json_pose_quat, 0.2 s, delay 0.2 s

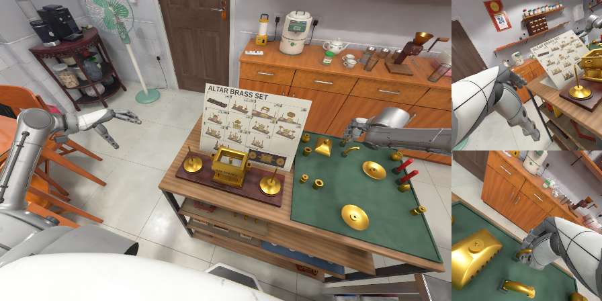R 831 -345 56, 0 0 -100, 100 2 0, 6, tips 17 39 134, 26 63 135, 7 59 135, -11 44 67. L 466 524 177, 25 -38 -89, -88 30 -38, 104, tips 9 10 133, 25 -112 135, 6 -113 135, -11 -113 131. Base. Camera 128 24 658, 60 19 -78, 30 -95 0
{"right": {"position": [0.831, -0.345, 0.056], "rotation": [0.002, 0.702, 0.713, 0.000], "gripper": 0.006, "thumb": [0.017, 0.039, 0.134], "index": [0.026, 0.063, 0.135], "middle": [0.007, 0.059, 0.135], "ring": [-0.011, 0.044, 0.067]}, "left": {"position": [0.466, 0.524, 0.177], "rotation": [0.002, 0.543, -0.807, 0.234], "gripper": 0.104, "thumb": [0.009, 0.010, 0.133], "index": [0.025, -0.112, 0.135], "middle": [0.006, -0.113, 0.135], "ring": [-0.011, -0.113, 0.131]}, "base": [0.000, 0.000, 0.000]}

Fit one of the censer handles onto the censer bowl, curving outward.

{"right": {"position": [0.831, -0.345, 0.070], "gripper": 0.000, "thumb": [0.017, 0.046, 0.132], "index": [0.025, 0.059, 0.134], "middle": [0.007, 0.056, 0.134], "ring": [-0.011, 0.045, 0.062]}}
